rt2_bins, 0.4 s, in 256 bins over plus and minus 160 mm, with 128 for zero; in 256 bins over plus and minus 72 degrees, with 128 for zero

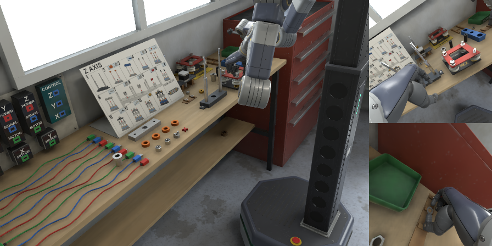R 502 -457 6, 0 0 -100, 0 -100 0, 12, tips 17 27 106, 18 66 107, 7 44 74, -10 40 66, -21 39 59. L 293 45 132, -1 -18 -98, -100 4 0, 18, tips 15 -24 124, 15 -70 126, 6 -44 74, -10 -40 66, -21 -39 59. Base. Camera -366 1196 698, 56 -65 -51, -79 -61 -8

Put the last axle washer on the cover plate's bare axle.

0 127 128 128 128 128 128 238 128 130 128 128 124 128 128 128 128 128 128 128 128 128 128 128 128 128 128 128 128 208 128 128 128 128 128 128 128 128 128 128 128 128 128 128 128 128 128 128
